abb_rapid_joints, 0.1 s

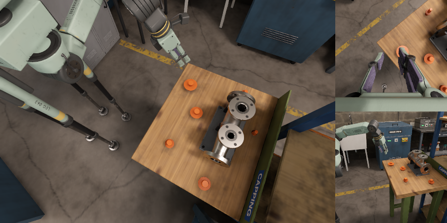R joints -88 107 63 125 85 94 -80, 632 174 140, 37 23 -90, 63 -78 6, 38. Torso joints 596. Camera 733 -236 610, -16 35 -92, 95 30 -5
MoveAbsJ [-88.1,107.0,62.7,125.1,85.1,94.0,-80.3], vmax, fine, tool0;
g_MoveTo 37.6;
Set_torso [596.3];

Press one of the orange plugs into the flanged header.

MoveAbsJ [-85.5,103.2,64.2,122.2,91.7,87.0,-64.2], vmax, fine, tool0;
g_MoveTo 37.8;
